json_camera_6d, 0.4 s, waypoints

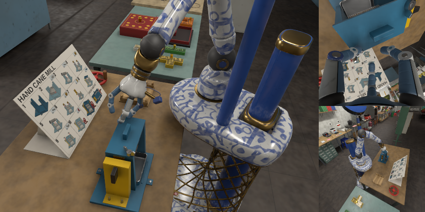R -129 29 824, -43 82 38, -72 -6 -70, 50, tips 0 -36 147, 27 16 147, -28 16 146. Base. Camera 807, 8 -76 -65
{"arm": {"position": [-0.129, 0.029, 0.824], "rotation": [0.548, 0.573, -0.609, -0.716, -0.056, -0.696], "gripper": 0.050, "thumb": [0.000, -0.036, 0.147], "index": [0.027, 0.016, 0.147], "middle": [-0.028, 0.016, 0.146]}, "base": [0.000, 0.000, 0.000]}

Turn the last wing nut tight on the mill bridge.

{"arm": {"position": [-0.165, 0.024, 0.826], "rotation": [0.548, 0.571, -0.612, -0.716, -0.059, -0.696], "gripper": 0.048, "thumb": [0.000, -0.032, 0.146], "index": [0.028, 0.016, 0.147], "middle": [-0.027, 0.016, 0.146]}, "base": [0.000, 0.000, 0.000]}
